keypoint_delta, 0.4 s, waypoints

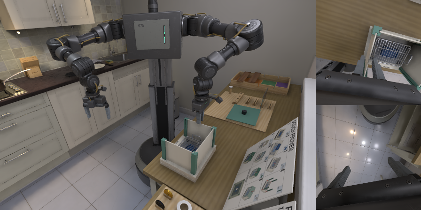R -360 476 800, 0 100 0, 98 0 -18, 110. L 195 499 745, 0 100 0, -60 0 -80, 22. Base. Camera 1413, -3 47 88, 100 6 0

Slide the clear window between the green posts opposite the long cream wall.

R500500500 L558472542502499491499499512 B500500500
